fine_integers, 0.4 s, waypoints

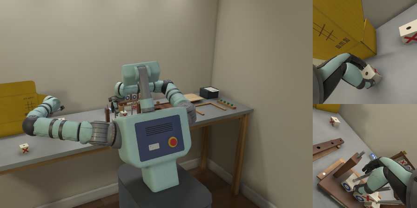R 546 12 907, 0 0 -100, 100 0 0, 44, tips 14 10 105, 18 67 106, 4 67 105. L 652 418 838, 0 0 -100, -79 -61 0, 33, tips 13 -15 105, 18 -61 106, 3 -61 106. Base. Camera -930 544 1526, 82 -46 -34, -48 -88 2
54572,1162,90670,22178,22204,12,4373,1356,1040,10459,1783,6687,10559,354,6660,10530,65240,41797,83842,28179,-13877,-17,3337,1294,-1500,10456,1777,-6114,10569,342,-6080,10581,0,0,0

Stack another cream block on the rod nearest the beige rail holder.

54763,680,95995,22221,22158,0,4780,1256,855,10458,1780,6927,10555,357,6926,10523,65233,41757,83558,29045,-12007,-50,1877,1294,-2099,10406,1777,-5764,10519,342,-5830,10531,0,8,-1
